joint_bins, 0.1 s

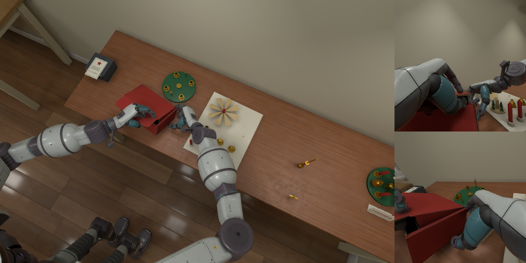R joints 88 45 -92 85 116 -22 11, 770 -71 855, -22 68 -70, 96 29 -3, 47, tips 22 17 153, 19 114 153, 9 54 91. L joints 47 40 -48 116 -3 -26 79, 700 -5 963, 43 -66 -61, -79 5 -61, 4, tips 22 -37 151, 26 -66 147, 9 -56 81. Torso joints 493. Base. Camera 428 -371 2057, 26 13 -96, 43 -90 0

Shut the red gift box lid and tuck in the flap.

128 128 128 128 128 128 128 67 128 128 128 128 126 128 128 128 128 128 128 128 128 128 128 128 45 128 128 128 128 128 128 128 128 130 128 128 128 128
